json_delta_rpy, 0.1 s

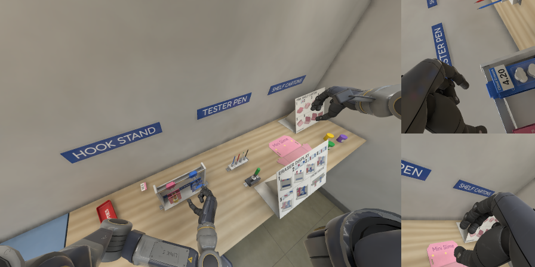R 454 -443 553, 32 -7 -94, 91 -23 33, 27, tips 16 26 124, 23 67 126, 7 67 125, -10 40 66, -21 39 59. L 329 -11 241, 76 55 -34, -61 79 -9, 42, tips 15 -7 125, 15 -85 126, 6 -43 74, -10 -40 66, -21 -39 60. Base. Camera 113 -9 830, 70 -6 -71, -8 -100 0

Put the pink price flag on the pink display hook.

{"right": {"grip": 0.27}, "left": {"position": {"x": 6.5, "y": 17.2, "z": 8.6}, "rotation": {"roll": -2.3, "pitch": 0.8, "yaw": 2.7}}}
